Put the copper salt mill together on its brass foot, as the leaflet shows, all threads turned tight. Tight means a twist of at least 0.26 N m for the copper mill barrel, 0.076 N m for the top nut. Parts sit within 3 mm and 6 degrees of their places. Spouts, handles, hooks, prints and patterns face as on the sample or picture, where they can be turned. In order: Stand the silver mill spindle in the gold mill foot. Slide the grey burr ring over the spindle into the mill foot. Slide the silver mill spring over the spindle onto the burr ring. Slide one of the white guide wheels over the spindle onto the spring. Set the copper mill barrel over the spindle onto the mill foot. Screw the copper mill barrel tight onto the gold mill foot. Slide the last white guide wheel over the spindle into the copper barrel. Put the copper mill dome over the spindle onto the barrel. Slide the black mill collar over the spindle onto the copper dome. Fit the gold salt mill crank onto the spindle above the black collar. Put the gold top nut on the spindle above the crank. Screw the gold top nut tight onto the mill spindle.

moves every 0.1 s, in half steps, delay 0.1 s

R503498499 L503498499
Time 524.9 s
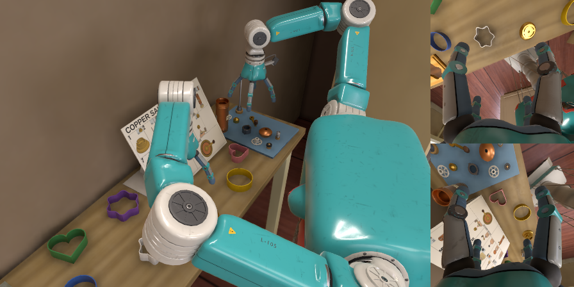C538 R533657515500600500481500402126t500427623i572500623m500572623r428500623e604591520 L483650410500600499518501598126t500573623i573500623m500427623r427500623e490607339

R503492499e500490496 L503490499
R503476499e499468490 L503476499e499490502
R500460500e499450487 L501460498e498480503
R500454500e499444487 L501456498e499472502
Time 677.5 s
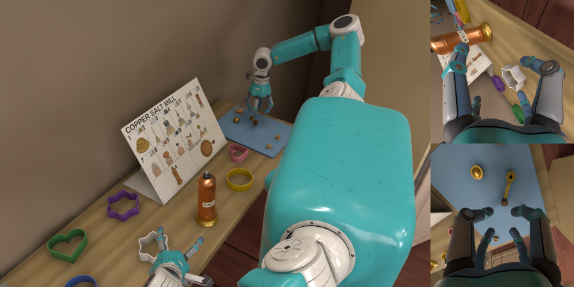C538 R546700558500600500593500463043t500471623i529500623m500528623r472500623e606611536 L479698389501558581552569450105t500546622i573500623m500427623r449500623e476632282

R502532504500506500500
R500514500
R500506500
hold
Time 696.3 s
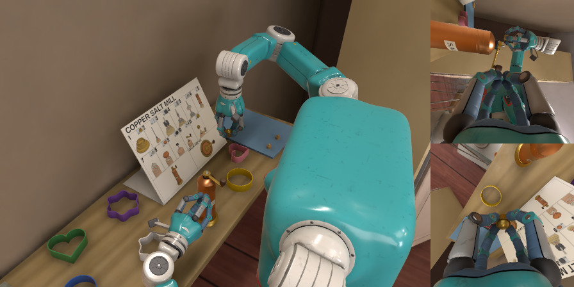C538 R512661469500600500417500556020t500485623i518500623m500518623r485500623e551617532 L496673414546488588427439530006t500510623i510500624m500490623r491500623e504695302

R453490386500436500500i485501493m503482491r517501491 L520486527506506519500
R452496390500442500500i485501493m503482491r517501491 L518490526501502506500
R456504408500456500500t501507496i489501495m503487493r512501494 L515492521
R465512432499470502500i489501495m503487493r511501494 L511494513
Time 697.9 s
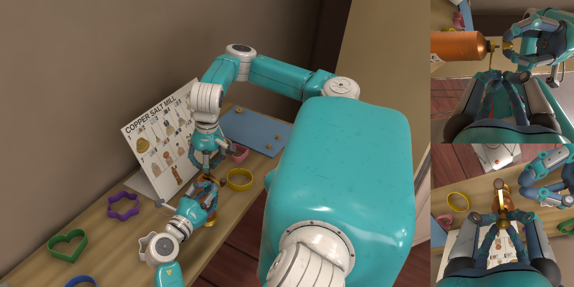C538 R497666438500600500400500502020t500484623i518500623m500518623r484500623e520622506 L501671421551491586436429531006t500510623i510500624m500490623r491500623e498694310

Ri489501495m504487494r511501495
Rt501507497i489501495m504487494r511501495
Rt501507497i489501495m504487494r511501495
R504500498t501507497i489501495m504487494r511501495
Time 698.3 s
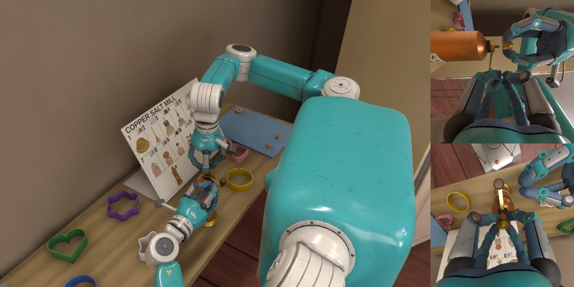C538 R497666438500600500400500502020t500484622i518500623m500518623r484500623e520622506 L501671421550491586436429531006t500510623i510500624m500490623r491500623e498694310

R504502498t501507497i489501495m504487494r511501495
R504502498t501507497i489501495m504487494r511501495
R501502498t501507497i489501495m504487494r511501495
R501502498t501507497i489501495m504487494r511501495
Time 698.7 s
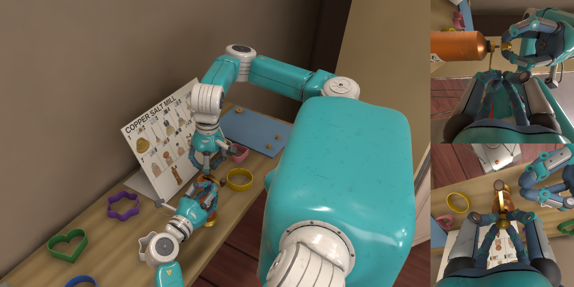C538 R498667438500600500400500502020t500484622i518500623m500518623r484500623e520622506 L501671421551491586436429531006t500510623i510500624m500490623r491500623e498694310

R501502498t501507497i489501495m504487494r511501495
R503502500t501507496i489501495m504487494r511501495
R503502500t501507496i488501495m504487494r511501495
R502502501t501507497i488501495m504487494r511501495
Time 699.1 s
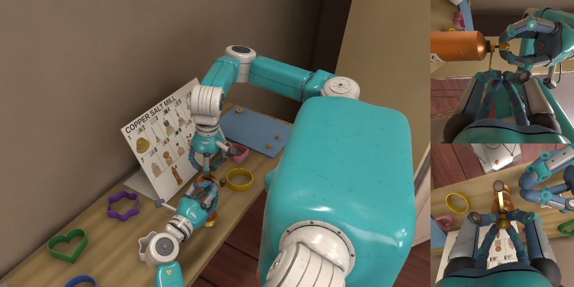C538 R498668438500600500400500502020t500484622i518500623m500518623r484500623e520623506 L501671421551492586436429531006t500510623i510500624m500490623r491500623e498694310

R500502500t501507497i488501495m504487494r511501495
Rt501507497i489501495m504487494r511501495
Rt501507497i489501495m504487494r511501495
R503498500t501507497i489501495m504487494r511501495
Rt501507497i489501495m504487494r511501495
Rt501507497i489501495m504487494r511501495
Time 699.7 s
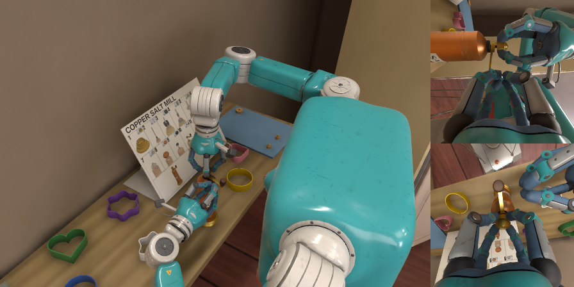C538 R498669438500600500400500502020t500484622i518500623m500518623r484500623e520623506 L501671421551492586436429531006t500510623i510500624m500490623r491500623e498694310

R501498498500504500500t501507497i489501495m504487494r511501495
R501498498500506500500t501507497i489501495m504487494r511501495
R501498498500506500500t501507496i489501495m504487494r511501495
R503498500500512500500t501507496i489501495m504487494r511501495
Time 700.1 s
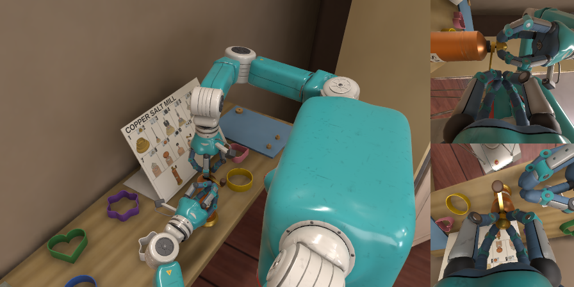C538 R498669438500600500400500505020t500484622i518500623m500518623r484500623e520623506 L501671421551491586436429531006t500510623i510500624m500490623r491500623e498694310

R503498500499542502500t501507497i489501495m504487494r511501495
R503498500499574502500t501507497i489501495m504487494r511501495
R501498498500600500500t501507497i489501495m504487494r511501495
R501498498500614500500t501507497i489501495m504487494r511501495
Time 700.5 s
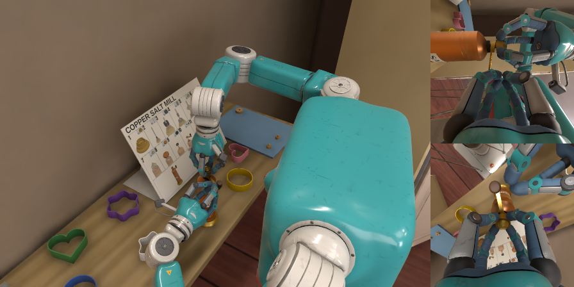C538 R498669438500600500410500543020t500484622i518500623m500518623r484500623e520623506 L501671421551492586436429531006t500510623i510500624m500490623r491500623e498694310

R502498497500618500500t501508496i488501494m504486493r512501494
R501498498500620500500t501509496i486501494m504484493r514501494
R500498497500620500500t501510495i485501493m505483492r515501493
R500496497500620500500t501511495i484501493m505482491r516501492
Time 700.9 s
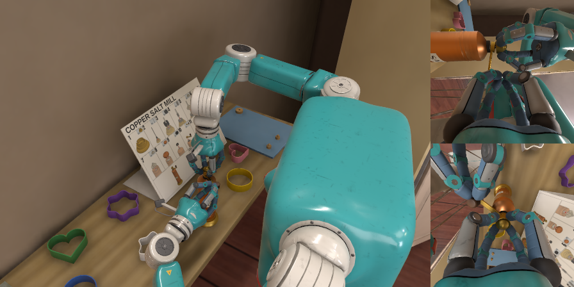C538 R498669437500600500487500599020t500485622i518500623m500518623r484500623e520621506 L501671421551492586436429531006t500510623i510500624m500490623r491500623e498694310

R500498497500620500500t501510495i484501492m505482491r516501492
R500498500502620501500t501510495i485501493m505482491r516501492
R500496500502620501500t501510495i486501493m505483491r516501492
R500496500499620502500t501510495i486501493m505483491r515501492e503486502
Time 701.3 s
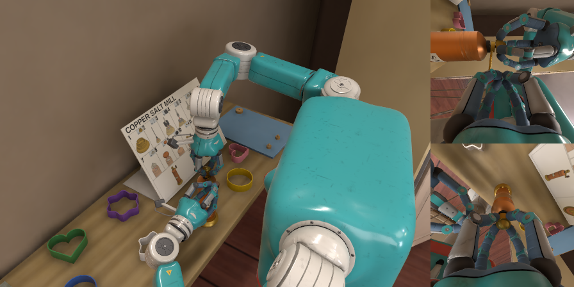C538 R498669437500600501560499580020t500485622i518500623m500518623r485500623e520620505 L501671421551491586436429531006t500510623i510500624m500490623r491500623e498694310

R500498500499622502500t501510495i485501493m505482491r515501492
R500498500500620500500t501510495i485501493m505482491r515501492
R500496500500620500500t501510495i486501493m505482491r515501492
R500496500500620500500t501510495i486501493m505482491r515501492
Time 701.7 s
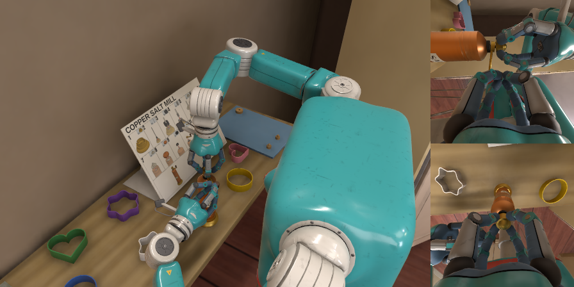C538 R497669437500600500600500491020t500485622i518500623m500518623r485500623e521617506 L501671421551491586436429531006t500510623i510500624m500490623r491500623e498694310

R502496501500620500500t501510495i485501493m505482491r515501492
R502496501500620500500t501510495i485501493m505482491r515502493
R502496501502620501500t501510495i485502493m505482491r515502493
R502496501502618501500t501510495i485502493m505482491r515502493
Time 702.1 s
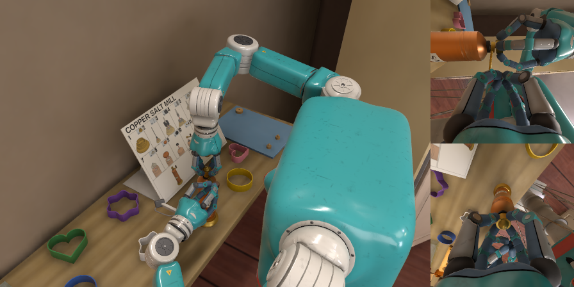C538 R497669438500600500556500417020t500485622i518500623m500518623r485500623e521614506 L501671421551492586436429531006t500510623i510500624m500490623r491500623e498694310

R502498501499608502500t501510495i485502493m505482491r515502493
R502498501499592502500t501510495i485502493m506482491r515502492
R503496500500556500500t501506497i490502496m504487494r510502495
Rt501506497i490502496m504487494r510502495
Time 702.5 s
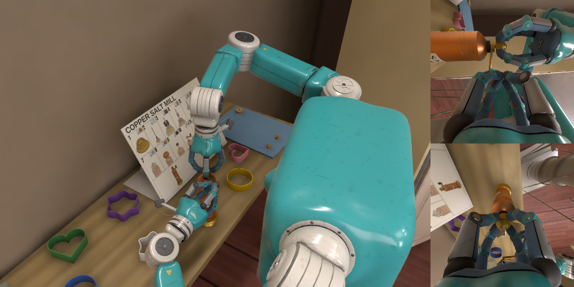C538 R497669438500600500494500400020t500485622i518500623m500518623r485500623e521612506 L501671421551492586436429531006t500510623i510500624m500490623r491500623e498694310

Rt501506497i488502495m504486494r510502495
Rt501507497i488502495m504486494r511502495
Rt501505498i491501496m503489495r508501496
R501498498500498500500t500502500i497500499m501496499r503500499
R500498500500496500500t500499500i501500500m500501500r499500500
R500498500500494500500t500498500i502500500m500502500r498500500
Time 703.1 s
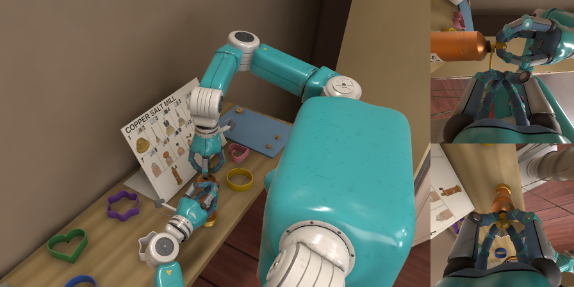C538 R497669438500600500494500400021t500484623i518500623m500518623r484500624e521612506 L501671421551492586436429531006t500510623i510500624m500490623r491500623e498694310

R503498500500488500500t500497500i503500500m500503500r497500500
R501498498500464500500t500496500i504500500m500504500r496500500
R501498498500436500500t500494500i505500500m500505500r492500500
R501498498500408500500t500495500r494500500
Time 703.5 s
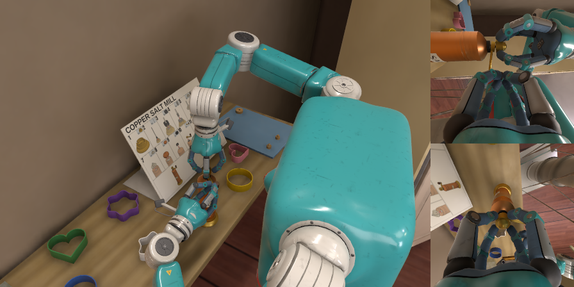C538 R497669438500600500514500401029t500480623i522500623m500522624r480500624e521613506 L501671421550492586436429531006t500510623i510500624m500490623r491500623e498694310

R501498498500390500500
R501498498500382500500t500498500
R501496498500380500500
R501496498500380500500e498506499
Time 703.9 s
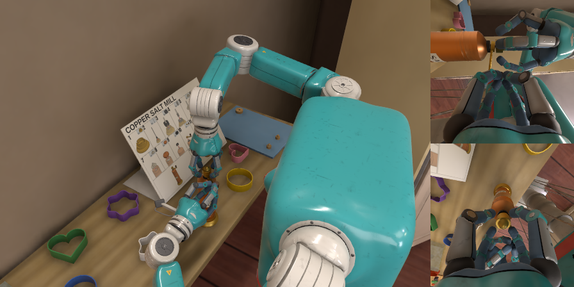C538 R497669437500600500582500443036t500475623i525500623m500525624r475500624e521616506 L501671421551492586436429531006t500510623i510500624m500490623r491500623e498694310

R502498497500380500500
R502498497500380500500
R504498498500380500500
R503498500500380500500
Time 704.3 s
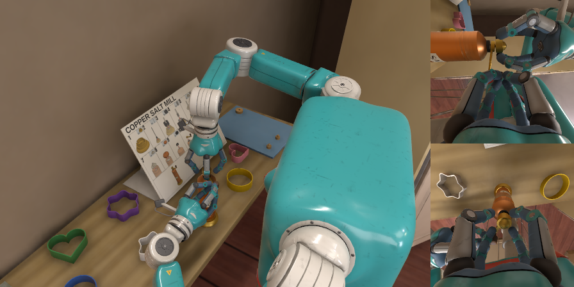C538 R497669437500600500599500517037t500475623i525500623m500525624r475500624e520617505 L501671421551492586436429531006t500510623i510500624m500490623r491500623e498694310

R504498501500380500500
R503498500500380500500
R503496500500380500500
R503496500500380500500
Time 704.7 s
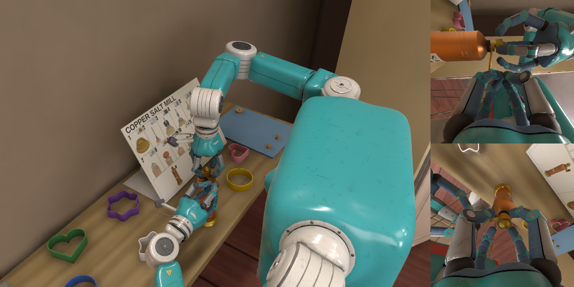C538 R498669437500600500538500592037t500475623i525500623m500525624r475500624e520620505 L501671421550492586436429531006t500510623i510500624m500490623r491500623e498694310

R504498501500380500500
R503498502500378500500
R502498501500378500500
R502498501500380500500e500504500
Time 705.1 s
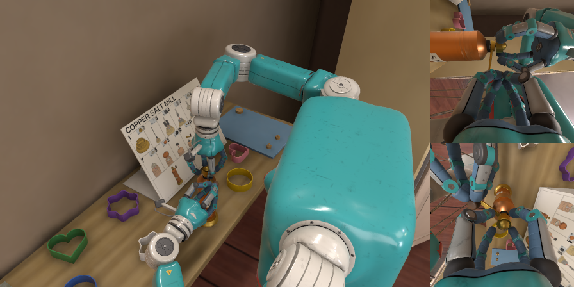C538 R498669437500600500451500587037t500475623i525500623m500525624r475500624e520622506 L501671421551491586436429531006t500510623i510500624m500490623r491500623e498694310

R502498501500380500500
R502498501500380500500
R500498500500380500500
R500498500500380500500
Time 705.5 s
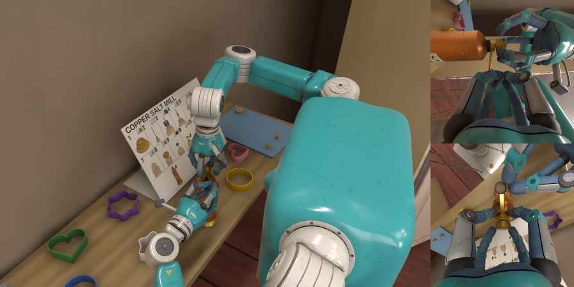C538 R498669438500600500404500528037t500475623i525500623m500525624r475500624e520623506 L501671421551492586436429531006t500510623i510500624m500490623r491500623e498694310

R500496500500380500500
R500496500500380500500
R500498500500382500500
R500498500500398500500
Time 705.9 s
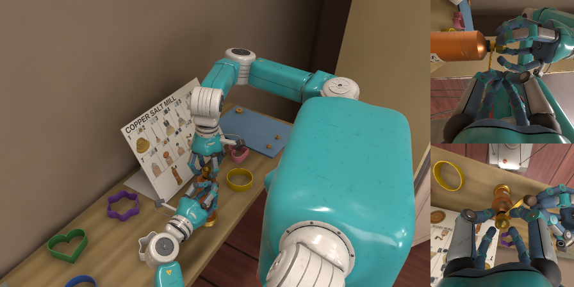C538 R498669438500600500425500434037t500475623i525500623m500525624r475500624e520625506 L501671421551492586436429531006t500510623i510500624m500490623r491500623e498694310

R500498500502420501500
R500498500502454501500
hold
hold
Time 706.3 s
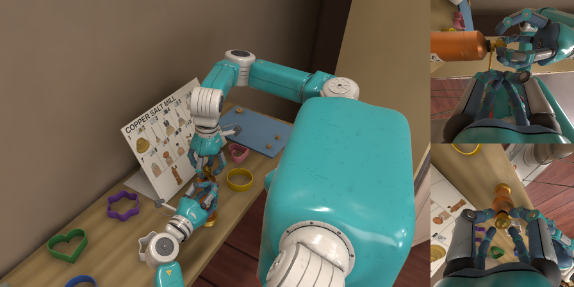C538 R497669438500600500465500406037t500475623i525500623m500525624r475500624e520626506 L501671421551492586436429531006t500510623i510500624m500490623r491500623e498694310

R503496500500500500500
Rt500504500i496500500m500495499r506500499
R501498498500502500500t500505500i495500500m500494499
R500498500500506500500t500505500i495500500m500494500r506500500
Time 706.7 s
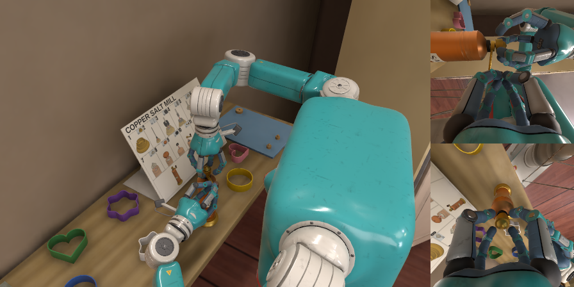C538 R497669438500600500464500407031t500478623i523500623m500522623r479500623e520626506 L501671421551492586436429531006t500510623i510500624m500490623r491500623e498694310

R500498500500508500500t500505500i495500500m500495500r505500500
R503498500500512500500t500505500i495500500m500495500r505500500
R503498500500536500500t500505500i495500500m500495500r506500500
R503498500500566500500t500501500i498500500m500499500r502500500
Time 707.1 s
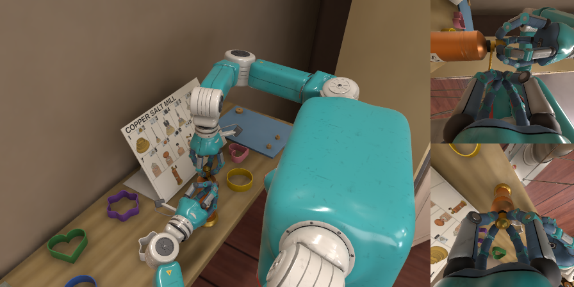C538 R497669438500600500451500413022t500482624i519500624m500518624r483500624e520626506 L501671421551492586436429531006t500510623i510500624m500490623r491500623e498694310

R503498500500594500500t500504497i493500496m500493496r507500496
R503498500500610500500t500509495i486500493m500486493r513500493
R504498498500618500500t500512494i483500491m500483491r517500491
R504496498499620502500
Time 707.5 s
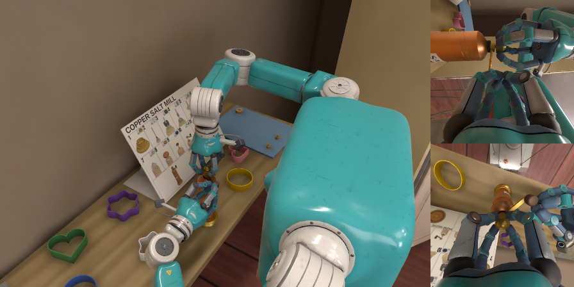C538 R498669438500600500404500472020t500483623i517500623m500516623r484500623e520625506 L501671421551491586436429531006t500510623i510500624m500490623r491500623e498694310

R504496498499620502500e502488501
R501496498500620500500
R502496497500622500500
R502496497500620500500
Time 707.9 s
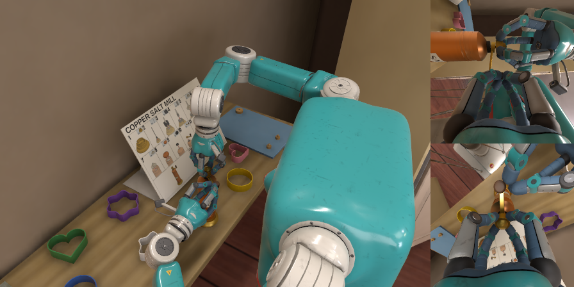C538 R498669437500600500418500557019t500484623i517500623m500516623r484500623e520623506 L501671421551491586436429531006t500510623i510500624m500490623r491500623e498695310

R501496498500620500500
R501496498500620500500
R500496497502620501500
R500496497500620503500
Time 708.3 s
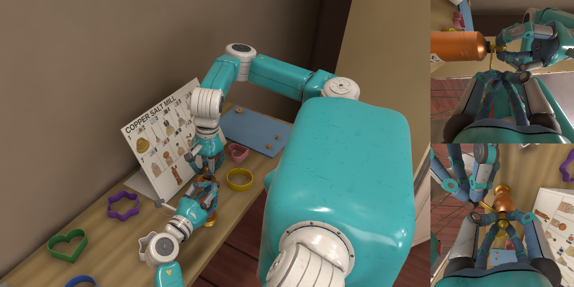C538 R498669437500600501493500600019t500484623i517500623m500516623r484500623e520621505 L501671421551492586436429531006t500510623i510500624m500490623r491500623e498695310

R500496497499620502500
R501496498499622502500
R500496500500622500500
R498496499500620500500
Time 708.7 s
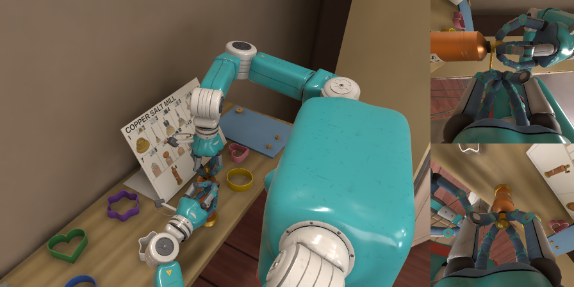C538 R498669437500600500566500575019t500484623i517500623m500516623r484500623e520619506 L501671421551492586436429531006t500510623i510500624m500490623r491500623e498695310

R500496500500620500500
R500496500500620500500
R500496500500620500500
R500496500500620500500
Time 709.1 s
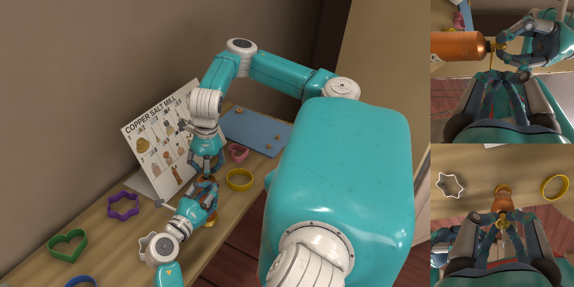C538 R497669437500600500600500496019t500484623i517500623m500516623r484500623e520617506 L501671421550492586436429531006t500510623i510500624m500490623r491500623e498695310

R502496501502620501500
R502496501502620501500
R502496501499620502500
R502496501499618502500
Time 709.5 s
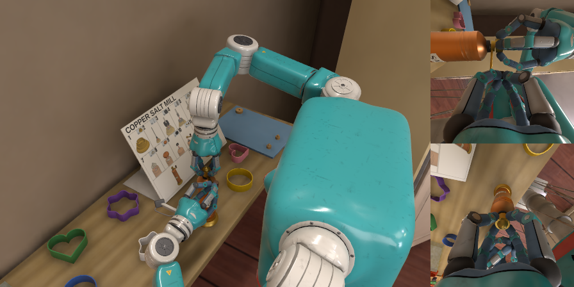C538 R497669437500600500550500413019t500484623i517500623m500516623r484500623e521614506 L501671421551491586436429531006t500510623i510500624m500490623r491500623e498695310

R502496501500604500500
R503496500500584500500
R503496500500548500500
R503496500500516500500
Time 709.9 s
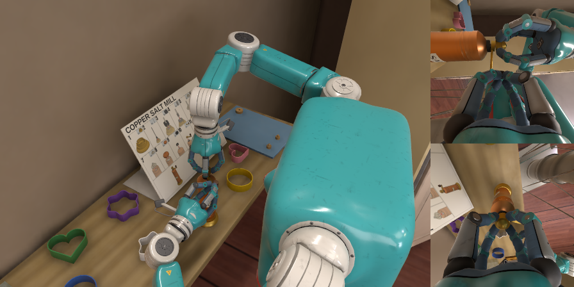C538 R497669438500600500492500400019t500484623i517500623m500516623r484500623e521612506 L501671421551491586436429531006t500510623i510500624m500490623r491500623e498695310

hold
hold
R501496498500496500500t500505497i492500496m500492496r508500496
R503496500500494500500t500501500i499500500m500499500r501500500
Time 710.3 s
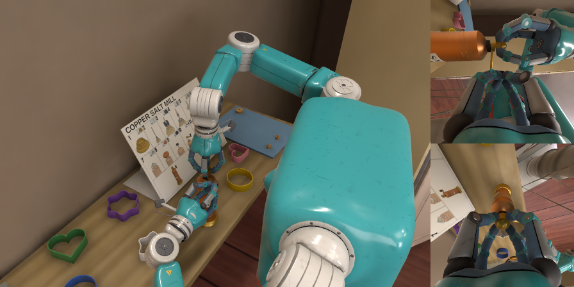C538 R497669438500600500491500400019t500484623i517500623m500516623r484500623e521612506 L501671421551491586436429531006t500510623i510500624m500490623r491500623e498695310

R503496500500494500500t500499500i501500500m500501500r499500500
R501496498500488500500t500497500i503500500m500503500r497500500
R501498498500464500500t500496499i503500499m500504499r497500499
R501498498500434500500t500494500i506500500m500506500r493500500
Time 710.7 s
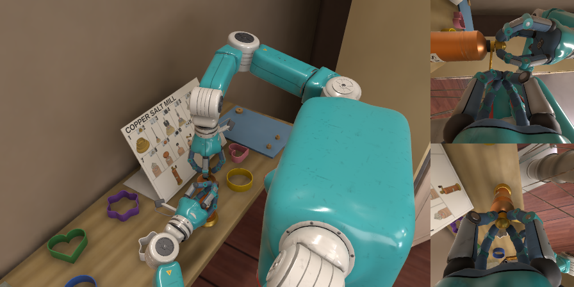C538 R497669438500600500506500400026t500480623i520500623m500519623r481500623e521613506 L501671421551492586436429531006t500510623i510500624m500490623r491500623e498695310

R500498500500406500500i505500500
R500498500500390500500r495500500
R501498498500382500500m500502500
R502496497500380500500t500499500e498502499
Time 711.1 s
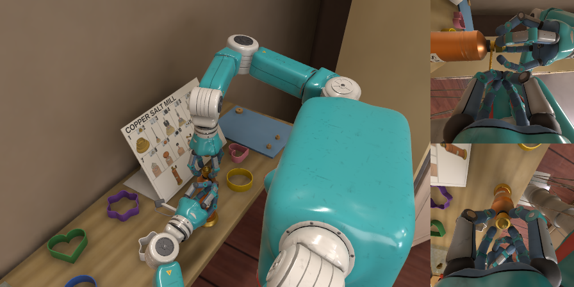C538 R497669437500600500574500433035t500475623i525500623m500524623r476500623e521616506 L501671421550492586436429531006t500510623i510500624m500490623r491500623e498695310

R502498497500380500500
R502498497500380500500
R503498500500380500500
R503498500500380500500
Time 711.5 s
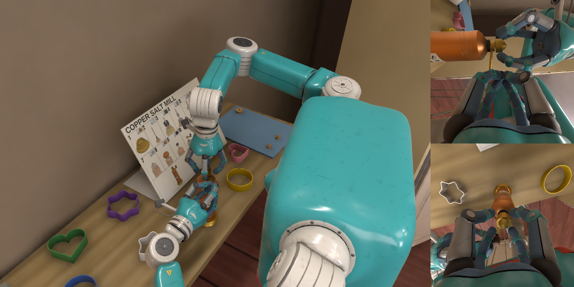C538 R497669437500600500599500516037t500475623i525500623m500525623r475500623e521617506 L501671421550491586436429531006t500510623i510500624m500490623r491500623e498694310

R504498498502380501500
R504498498502380501500
R503498500500380500500
R503498500500378500500
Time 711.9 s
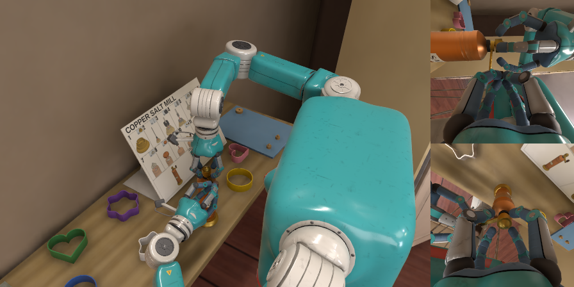C538 R498669437500600500550500587037t500475623i525500623m500525623r475500623e520619505 L501671421551491586436429531006t500510623i510500624m500490623r491500623e498694310

R503496500500380500500
R504496501501380498500
R503498502501380498500
R502498501500380500500
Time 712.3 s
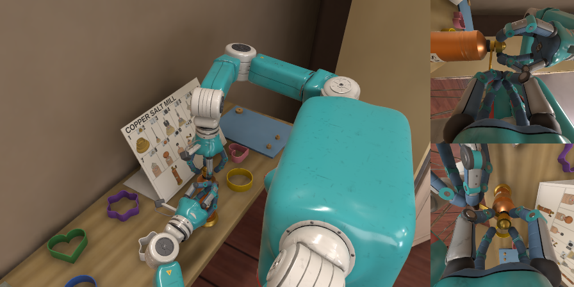C538 R498669437500600501474499596037t500475623i525500623m500525623r475500623e520621505 L501671421551491586436429531006t500510623i510500624m500490623r491500623e498694310

R502498501500380500500
R502498501500380500500
R502498501500380500500
R500498500501378498500
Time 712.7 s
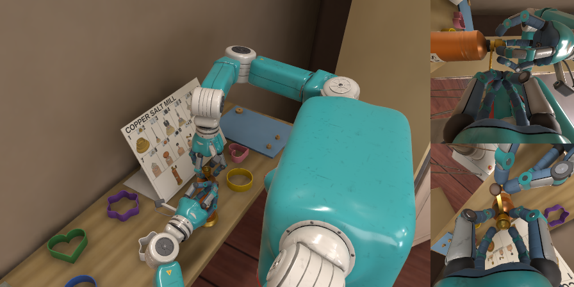C538 R498669438500600500404500529037t500475623i525500623m500525623r475500623e520623506 L501671421551492586436429531006t500510623i510500624m500490623r491500623e498694310

R500496500501380498500
R500496500500380500500
R499498502500380500500
R500498500500382500500
